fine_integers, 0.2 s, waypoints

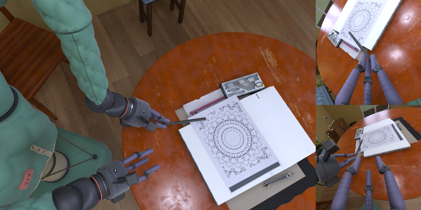R 538 120 934, 59 67 -45, 80 -57 20, 42. L 539 260 855, 74 15 -66, 13 -99 -8, 13. Camera 576 40 1650, -9 32 -94, 95 31 2
53774,11957,93434,-20852,-12511,-14290,4164,53915,26000,85500,-27511,-1261,-12303,1272

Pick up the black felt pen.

58760,18010,88634,-19357,-13607,-17220,2794,49569,19980,87500,-29125,252,-14626,1047
